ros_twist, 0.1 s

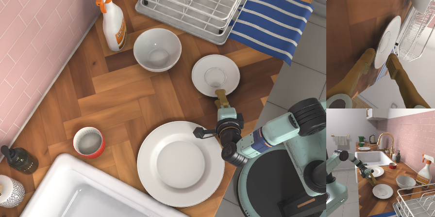R 244 308 948, 87 -20 -45, 44 -10 89, 24. Camera -141 561 1992, 36 -7 -93, -30 -95 -5

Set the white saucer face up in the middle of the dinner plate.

twist: {linear: {x: -0.001, y: -0.008, z: -0.019}, angular: {x: 0.00, y: 0.00, z: 0.00}}
gripper: {position: 0.024}
